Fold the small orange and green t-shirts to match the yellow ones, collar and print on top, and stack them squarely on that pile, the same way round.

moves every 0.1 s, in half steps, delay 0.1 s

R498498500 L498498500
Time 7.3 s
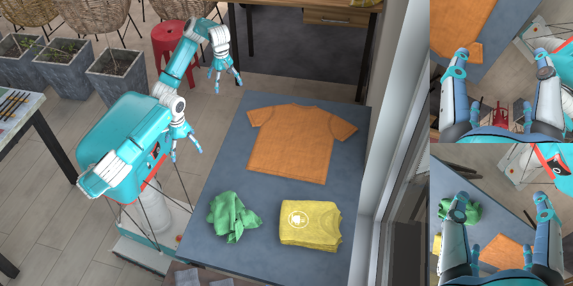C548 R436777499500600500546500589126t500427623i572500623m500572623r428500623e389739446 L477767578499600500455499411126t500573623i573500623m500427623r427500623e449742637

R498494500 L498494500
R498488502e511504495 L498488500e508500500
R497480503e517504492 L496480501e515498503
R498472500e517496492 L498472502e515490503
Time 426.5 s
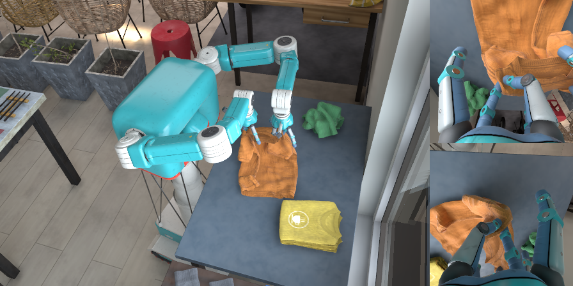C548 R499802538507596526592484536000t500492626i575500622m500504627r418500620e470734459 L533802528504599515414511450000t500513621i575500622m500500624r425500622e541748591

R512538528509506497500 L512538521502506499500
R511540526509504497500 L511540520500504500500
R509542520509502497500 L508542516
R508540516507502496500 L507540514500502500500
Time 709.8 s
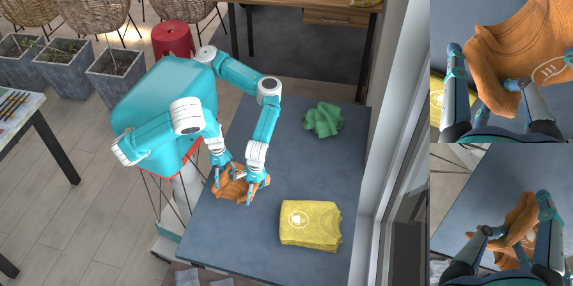C548 R471814494509599495592490463002t500505619i576500622m500520620r424500622e453700459 L501814475492600504406491534002t500506619i583500619m500491621r424500621e520758543

R513472494500482500500 L517470511500482500500
R518474492500478500500 L526472514500478500500
R521478488500476500500e489500474 L535476516500476500500
R523480488500476500500 L539480514500476500500
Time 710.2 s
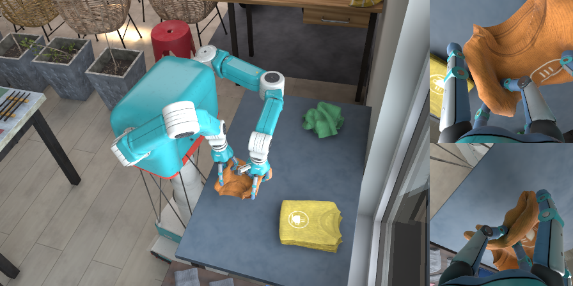C548 R474808492510599497596490476002t500505619i576500622m500520620r424500622e450699452 L504808478492600503403491522002t500506619i583500619m500491621r424500621e523755547

R525482485499476498500 L538484512500476500500
R525486485499476498500 L538486512500476500500
R522490484500476500500 L534488512500476500500
R522492484500476500500 L531492511502476499500
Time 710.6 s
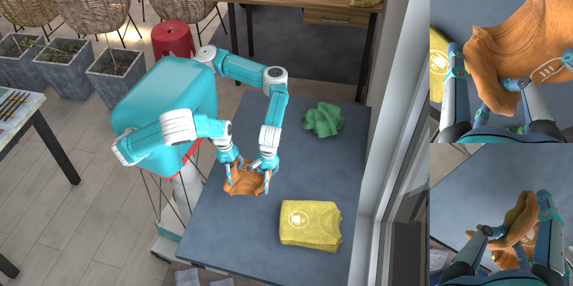C548 R479804489511599499599489493002t500505619i576500622m500520620r424500622e448700446 L513805481491600502400491504001t500506619i583500619m500491621r424500621e527753551

R521494482500474500500 L528494507502476499500
R523494482500474500500 L528494507499476498500
R523494482500476500500 L526494508499476498500
R523494480500476500500 L523494507500476500500
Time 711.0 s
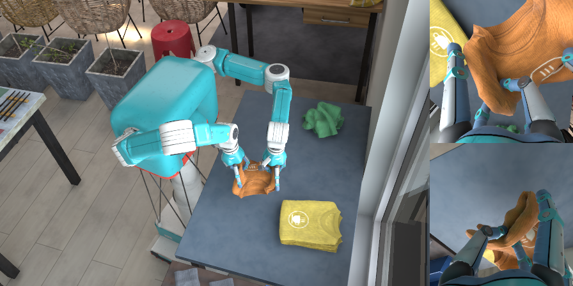C548 R484804485511599501599489512002t500505619i576500622m500520620r424500622e447704440 L519804482491600500401491486001t500506619i583500619m500491621r424500621e529752554

R520496478500476500500 L523496505500476500500
R519496476500478500500 L520496504500478500500
R519496481500482500500 L516496505500482500500
R514496485500484500500 L512496504500484500500
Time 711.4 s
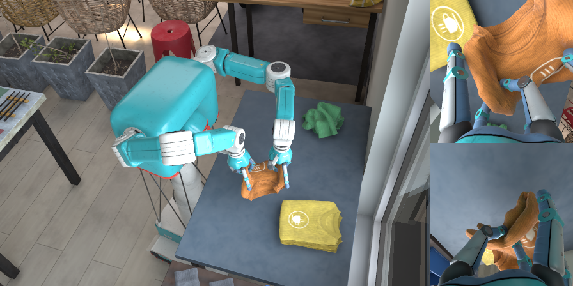C548 R490803480510599503595489528002t500505619i576500622m500520620r424500622e447708434 L525803484491600499405491469001t500506619i583500619m500491621r424500621e530752556

R511496488499488498500 L510496503500488500500
R506496492499492498500 L507498502500492500500
R503498497e501498502
R500498500500498500500 L501496502499498498500
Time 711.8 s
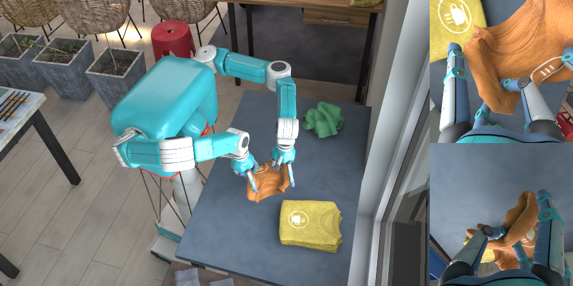C548 R492803477510599504592489537002t500505619i576500622m500520620r424500622e446710431 L527803484491600498408491461001t500506619i583500619m500491621r424500621e530752557

L499496503
hold
hold
hold
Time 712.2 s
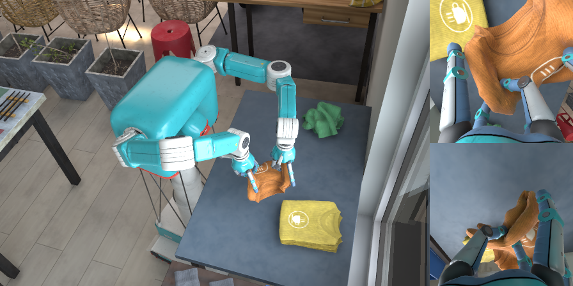C548 R492803477510599504592489538002t500505619i576500622m500520620r424500622e446710432 L527803484492600498409492460001t500506619i583500619m500491621r424500621e530752557

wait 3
R501496496500496500500e494510496 L500496500500496500500
R503496490498494501500 L504496499500494500500
R507496485498490501500 L506498498500490500500
R513496481499486498500 L507494496500486500500
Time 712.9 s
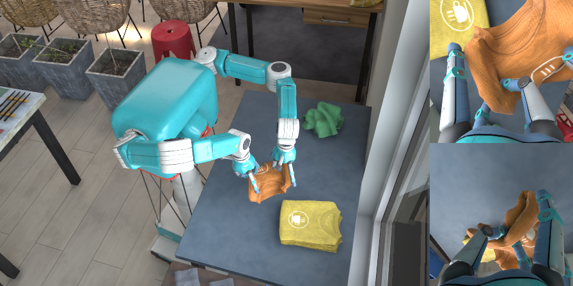C548 R493803476510599503591490540002t500505619i576500622m500520620r424500622e445711431 L528803484492600498410491457001t500506619i583500619m500491621r424500621e531753557

R513498477500484500500 L509498495500484500500
R518496473500482500500 L510498492497482499500
R521498468499478498500 L512498492497478499500
R524498464497476499500 L514496493499476498500
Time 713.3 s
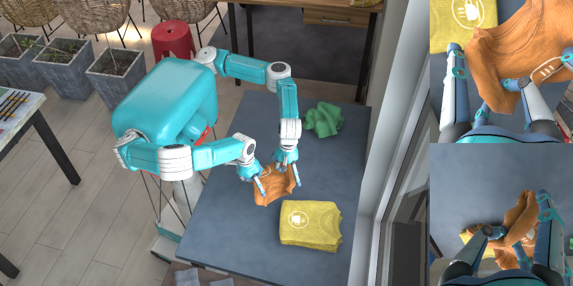C548 R497803470510599505585489552002t500505619i576500622m500520620r424500622e444714427 L530803482492600496416491446001t500506619i583500619m500491621r424500621e530753557

R525498462497476499500 L513496489499476498500
R526496464499476498500 L513496487497476499500
R526496466499474498500 L513498489498474501500
R526496466497474499500e501516491 L511496490498476501500
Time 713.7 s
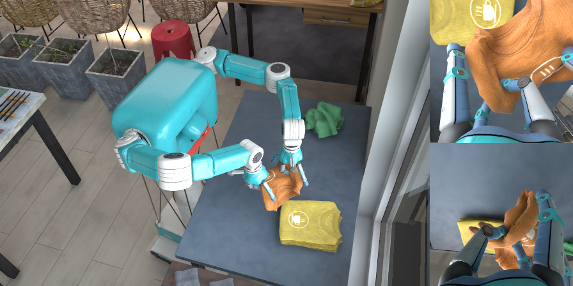C548 R503803462510599505574489566002t500505619i576500622m500520620r424500622e444719423 L534803480494600493427491432001t500506619i583500619m500491621r424500621e530753555

R526496464497476499500e502514493 L511496488497476499500
R526498466497476499500e504518492 L511496488499476498500
R526498466499476498500e506520494 L511498488499476498500
R528498465499476498500 L510498486497476499500
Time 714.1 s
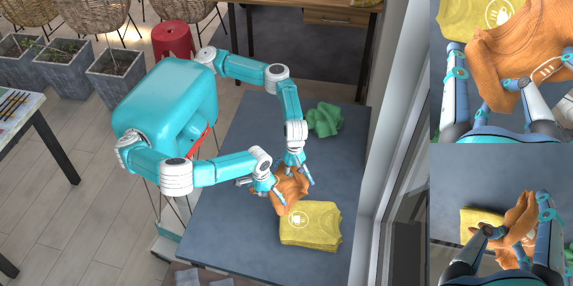C548 R509803454509599506561490579002t500505619i576500622m500520620r424500622e444722421 L536803477496600492441491420001t500506619i583500619m500491621r424500621e528752553

R530496464497476497500 L512498485497476497500
R528498465497476497500 L510496486499476496500
R528496465498476494500 L509496484498476494500
R528498465498476494500 L509496482498476494500
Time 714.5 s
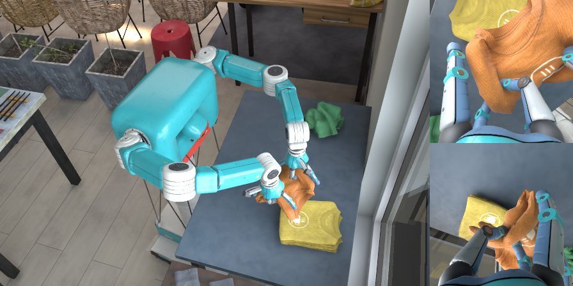C548 R515803447510599507546490588002t500505619i576500622m500520620r424500622e445727420 L539803474500599490456491411001t500506619i583500619m500491621r424500621e527752551

R530498464498476494500 L508498480499476496500
R533498466497476497500 L506498481499476496500
R533498466497476497500 L506498479498476494500
R531498466498476494500 L507496478496476495500
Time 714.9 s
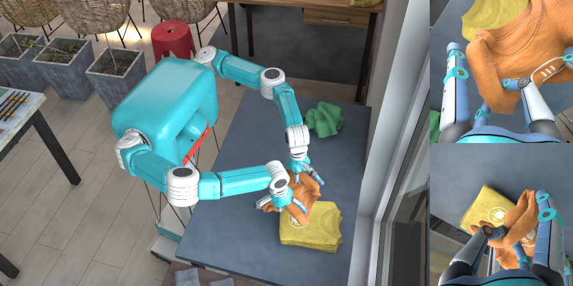C548 R523803439512599507529490595002t500505619i576500622m500520620r424500622e447732419 L541803470505599489472491404001t500505619i583500619m500491621r424500621e523751547

R530498469498478494500e515520507 L506496479497478497500
R528498471496480495500e517512513 L504498480499480496500
R524498477497482497500 L503498484499484496500
R519498481499486498500 L502496489499486496500
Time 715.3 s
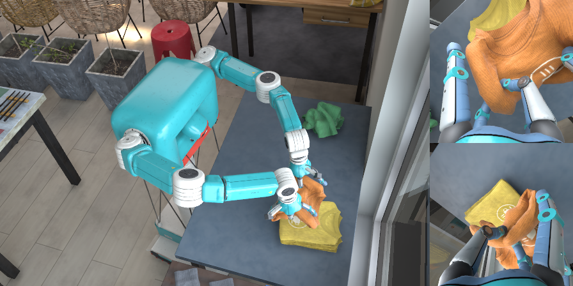C548 R529804432514599507513491599001t500505619i576500622m500520620r424500622e451736421 L543803465510599489487490401001t500505619i583500619m500491621r424500621e519751541

R514498485499490498500 L501496491499490498500
R509496490499492498500 L502498493499492498500
R502496495 L499498496
R499498498499498498500
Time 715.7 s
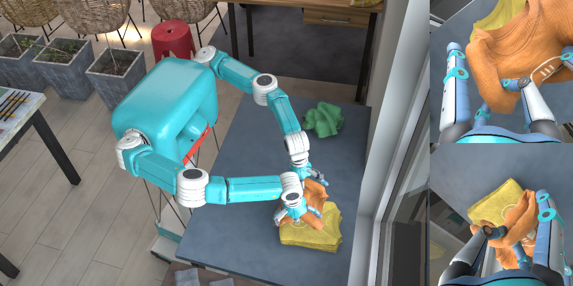C548 R532804429514599508506491599001t500505619i576500622m500520620r424500622e453739423 L543804463512599489494489401001t500505619i583500619m500491621r424500621e516751538

hold
R498496501
hold
hold
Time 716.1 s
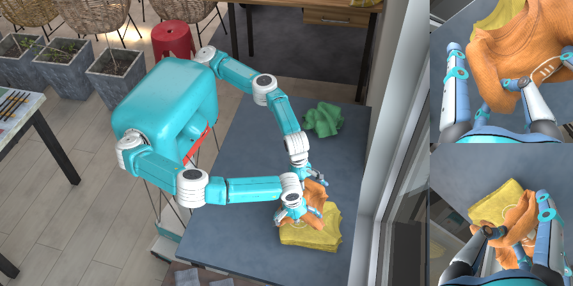C548 R532804429515599508505491599001t500505619i576500622m500520620r424500622e453739423 L543803463512599489494489401001t500505619i583500619m500491621r424500621e516751538

hold
hold
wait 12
R497504497 L499502496
R496510493 L497510492
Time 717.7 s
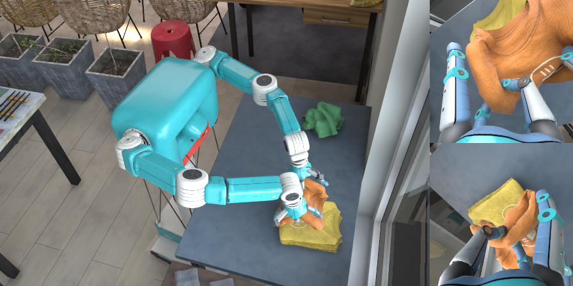C548 R532804429515599508505491599001t500505619i576500622m500520620r424500622e453739423 L543803463512599489494489401001t500505619i583500619m500491621r424500621e516751538

R495518491 L497516491
R497520491500500500500 L497520492
R498522494 L499522496
R500522500 L498524501
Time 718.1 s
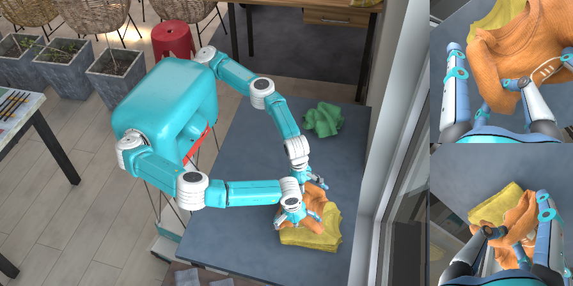C548 R532808427515599508505491599001t500505619i576500622m500520620r424500622e453742422 L543807461512599489494489401001t500505619i583500619m500491621r424500621e512753535

R499520503 L500520500
R499516503 L500516500
R498508501
hold
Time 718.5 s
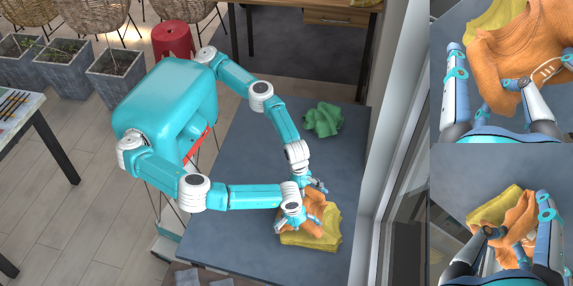C548 R532813427515599508505491599001t500505619i576500622m500520620r424500622e453745422 L544812461512599489494489401001t500505619i583500619m500491621r424500621e511756534

L499496503
hold
hold
hold
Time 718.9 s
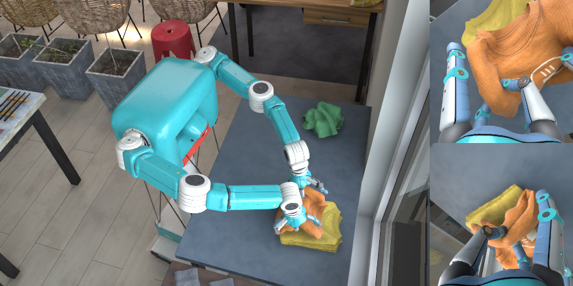C548 R532813427515599508505491599001t500505619i576500622m500520620r424500622e453745422 L544813461512599489494489401001t500505619i583500619m500491621r424500621e512756534

hold
hold
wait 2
R500500500 L500498500
R504502501499500498500 L503502501499498498500
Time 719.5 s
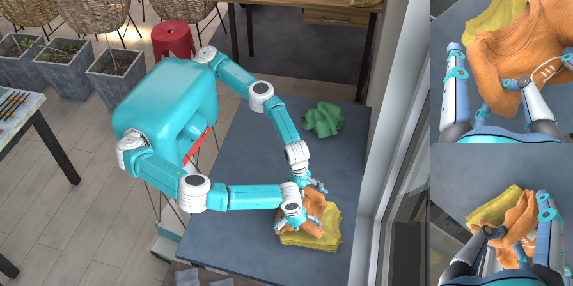C548 R532813427515599508505491599001t500505619i576500622m500520620r424500622e453745422 L544813461512599489494489401001t500505619i583500619m500491621r424500621e512756534

R508506499499500496500 L506504500498498494500
R510506499500500494500 L510506499497500492500
R510508499499500492500 L510508499497500492500
R512510498499500492500 L510510499498500494500
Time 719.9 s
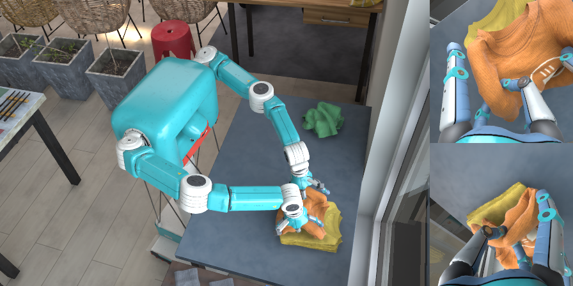C548 R534815426518598508505491599001t500505619i576500622m500520620r424500622e454746422 L546814460516598488494488401001t500505619i583500619m500491621r424500621e512757535

R512512498498500494500 L512510498498500494500
R512512498498500494500 L512510498500500494500
R512510498498500494500 L513510500499500492500
R512510498500500494500 L513510500
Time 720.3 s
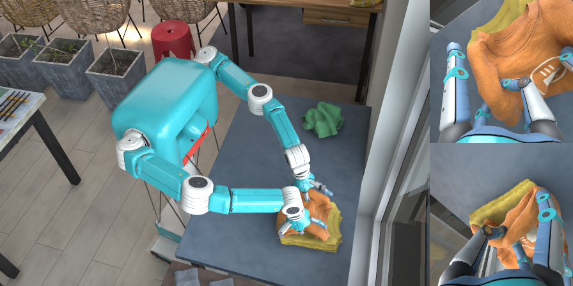C548 R537818426523597507505492600001t500505619i576500622m500520620r424500622e455749423 L549817460520597487493488401001t500505619i583500619m500491621r424500621e510759534

R510512499500500494500 L513510500498498494500
R508514499498500494500 L508512497498498494500
R508512499498500494500e506504506 L508512499500500494500
R508512499498500494500 L508510499500500494500
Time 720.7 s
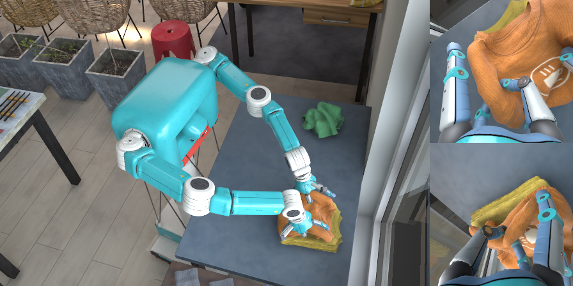C548 R540822425527596506505492600001t500505619i576500622m500520620r424500622e455752424 L551820459524596486494487401001t500505619i583500619m500491621r424500621e509761533

R506508500 L504508499
R502508499499500496500 L503506501499500496500
L503504501
hold
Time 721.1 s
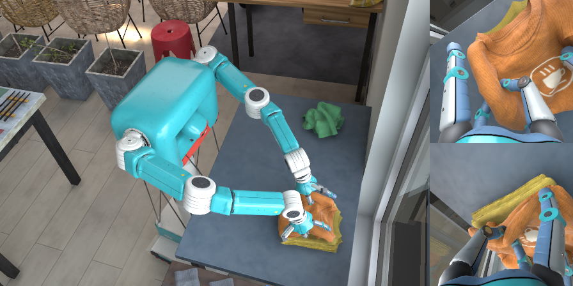C548 R541823425529596505505493600001t500505619i579500620m500520620r424500622e456752425 L552822459527595486493487401001t500505619i583500619m500491621r422500621e508762532

R500506500
hold
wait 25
R502506499501498496500
hold
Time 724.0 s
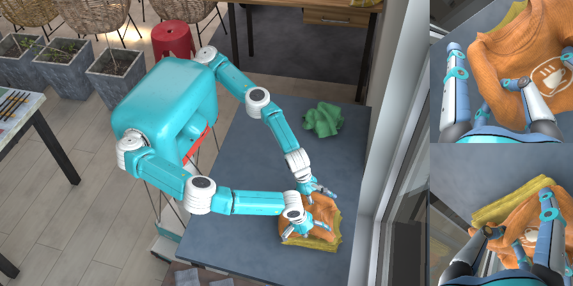C548 R541823425528596505505493600001t500505619i579500620m500520620r424500622e456752425 L552822459526595486493487401001t500505619i583500619m500491621r422500620e508762532

R502504499
hold
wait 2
R500504500501500497500t500521480 Lt500479483i502500498m500534467
R499504498t500509490i501500500m500472483r495500498 Lt500489490i504500497m500525479r497500499
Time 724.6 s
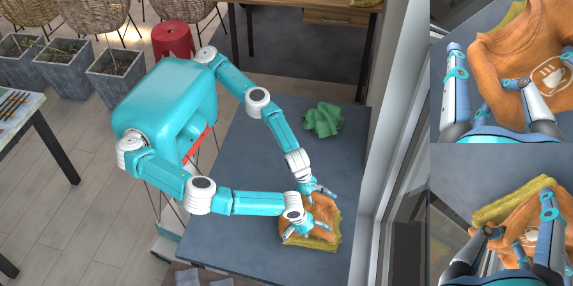C548 R541823425529596506504493600001t500505619i580500620m500520620r424500622e456753425 L552822459526595486493487401001t500505619i583500619m500491621r422500620e508762532

R499502496t500486501i509500494m500492497r488500494 L501502502t500508501i506500496m500500496r491500495
R499502492499500498500t500472504i513500491m500509502r482500489 L500502506t500523504i511500492m500481502r485500491
R497502491t500468504i514500490m500514503r486500490 L499502509t500525505m500476503
R497498492t500473503i513500490m500517504r491500493 L499500511500500500500t500520503i506500495m500477504r486500489
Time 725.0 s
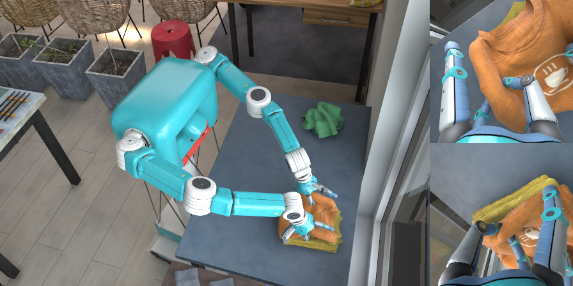C548 R541823424529596507504492600011t500492620i586500616m500517620r413500616e456753425 L553822460527595486493487401011t500514620i587500616m500489619r415500617e510762533

R497496492t500487501i506500495m500508502r497500497 L499498511t500508501i503500497m500489502r489500490
R497496492t500497500i501500499m500502500r497500497 L499498509t500501500i503500497r491500492
R497496492r497500497 L499496509i505500495r494500494
R496496493m500499500 L499496509m500501500
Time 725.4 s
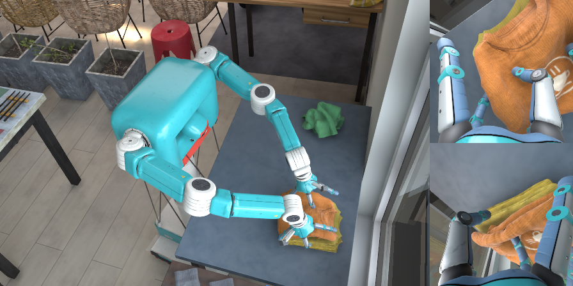C548 R541823422529595507504492600050t500468623i597500608m500532623r406500611e456754424 L553822462527595486493487401050t500532623i590500614m500469623r401500606e514761537

R496496495 L501496508r499500498
R499496496 L499496504r503500503
R497490497 L499490504r504500504
R497484497 L499484504r503500503
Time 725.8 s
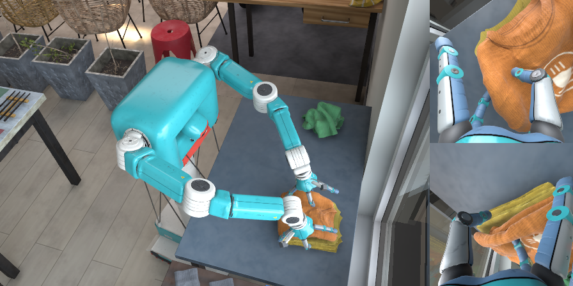C548 R541823421529595506504492600049t500469623i596500608m500531623r404500608e455754424 L553822463527595486493487401049t500531623i592500612m500469624r401500605e516761538

R497472497 L498474507
R494468496 L494468508
R492464494 L494466508
R490466497501500502500 L492466509501500502500
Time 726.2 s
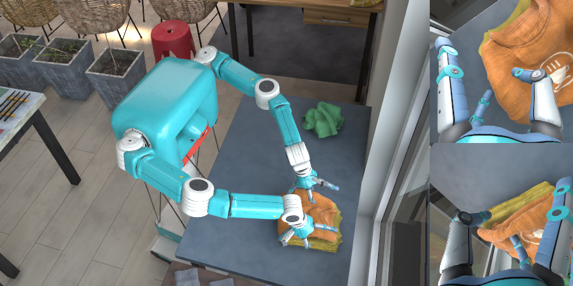C548 R540819420529595507504492600048t500469623i596500608m500531623r404500608e454751422 L553818464527595486493487401048t500531623i592500612m500469624r403500608e518758541

R489466498501500504500 L490466508
R489466498 L490466508501500504500
R484466497499500503500 L488466508
R485468499499500503500 L486468507501500502500
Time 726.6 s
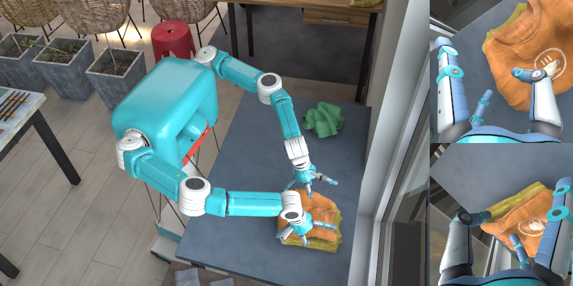C548 R538812419528596507504492600048t500469623i596500608m500531623r404500608e452747421 L551811466525596486493487401048t500531623i592500612m500469624r403500608e520754543

R485472501e492476494 L486474507501500502500
R490480501501500502500 L489480506
R494488500
hold
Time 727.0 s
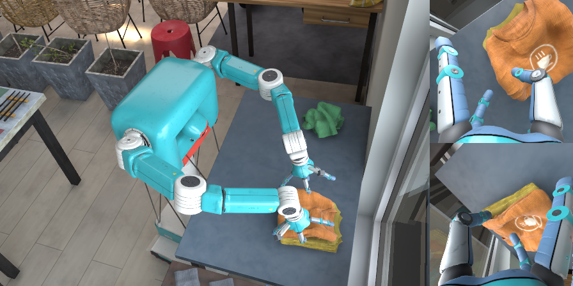C548 R536807419526596507504492600048t500469623i596500608m500531623r404500608e450743419 L549806467524596486493488401048t500531623i592500612m500469624r403500608e522751545

hold
hold
R502496506t500508500m500491500 Lt500492500m500509500
R505498509t500512500m500487500 L496498501t500488500m500513500
